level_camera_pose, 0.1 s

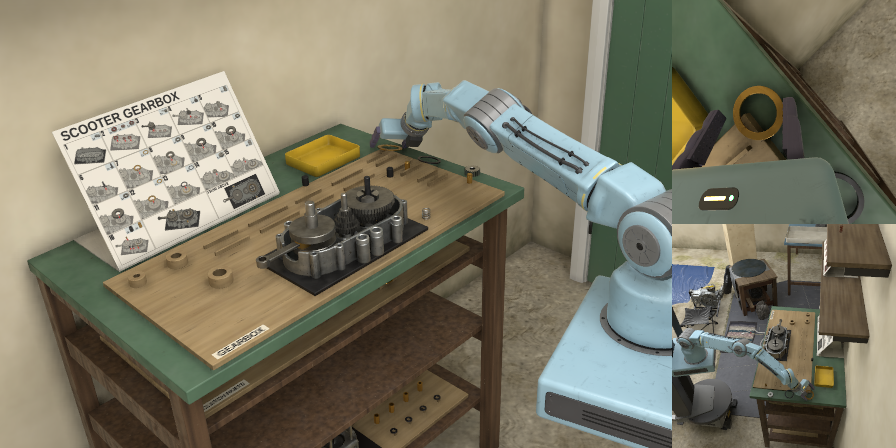R 104 831 1826, -27 77 58, 96 19 20, 72. Camera 847, -4 50 87, 100 8 0
R526708706473577558596519520072

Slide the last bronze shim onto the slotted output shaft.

R526709706472577558596519521052
